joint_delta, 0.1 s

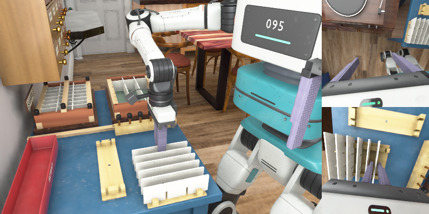R joints 83 40 -102 117 -103 78 92, 372 -144 780, 0 0 -100, -23 -97 0, 18. L joints 110 69 -81 124 112 -108 59, 330 290 1029, 0 0 -100, 0 -100 0, 128. Torso joints 316. Base. Camera 676 406 1263, -43 -77 -47, -87 49 0

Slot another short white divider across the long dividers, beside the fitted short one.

R500500500500500500500482 B500500500
